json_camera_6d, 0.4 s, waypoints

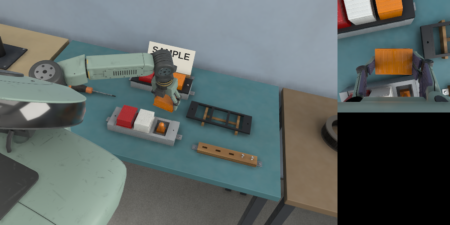R -10 -49 1232, 4 46 89, 90 37 -23, 79. Base. Camera 894, 10 -71 -70
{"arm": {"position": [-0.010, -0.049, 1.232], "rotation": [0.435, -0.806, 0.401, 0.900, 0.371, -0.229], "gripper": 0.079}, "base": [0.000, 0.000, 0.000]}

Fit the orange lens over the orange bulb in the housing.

{"arm": {"position": [-0.014, -0.046, 1.169], "rotation": [0.829, -0.503, 0.244, 0.549, 0.650, -0.525], "gripper": 0.075}, "base": [0.000, 0.000, 0.000]}
